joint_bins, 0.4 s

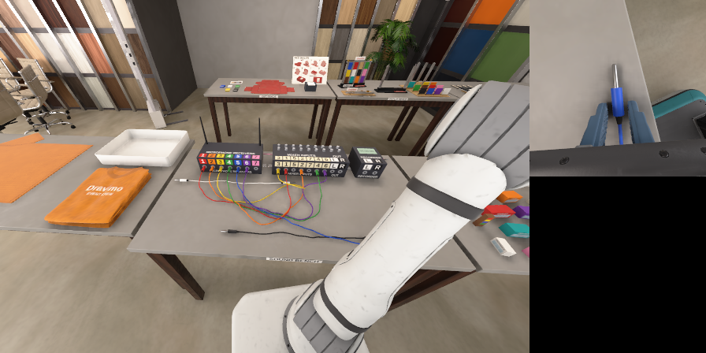R joints 58 19 135 -49 21 97, 227 -380 865, -12 -32 -94, -94 34 1, 24. Torso joints 453. Base. Camera 6 139 1490, 73 -10 -68, -13 -99 0

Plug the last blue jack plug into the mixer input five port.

128 128 128 127 128 129 1 128 128 128 128
